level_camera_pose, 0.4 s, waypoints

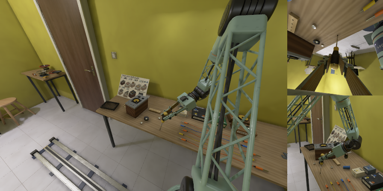R 175 555 564, -80 55 -22, 26 -1 -97, 32. Base. Head -24 32. Camera 722, 0 54 84, 100 0 0
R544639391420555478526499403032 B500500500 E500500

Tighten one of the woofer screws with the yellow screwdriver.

R543639391439577483526500403028
